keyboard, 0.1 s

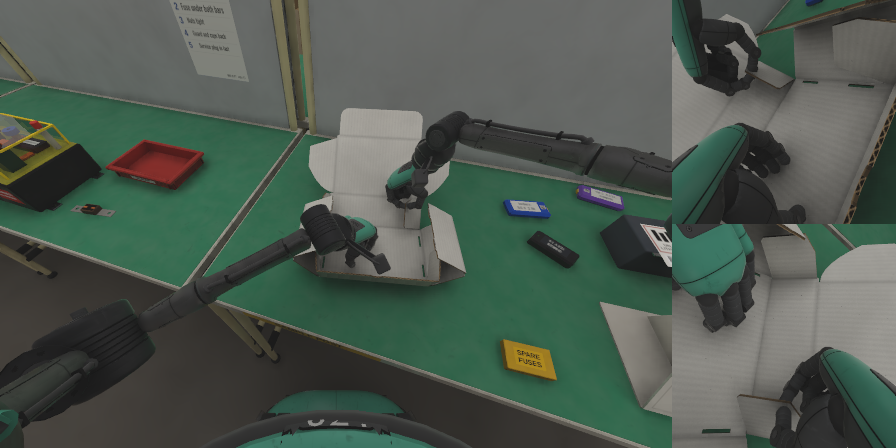R 179 464 429, 36 93 -11, -78 37 51, 0, tips 18 38 106, 19 51 109, 6 45 63, -10 43 56, -22 42 51. L 55 511 323, 0 100 1, -61 1 -79, 45, tips 15 -19 124, 21 -80 125, 4 -78 125, -13 -80 121, -27 -82 109. Base. Head 0 46. Camera 528, 0 77 63, 100 0 0

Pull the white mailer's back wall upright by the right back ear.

R> r1 s5 i4 e1 l1 L> x3 thumb 0 2 0
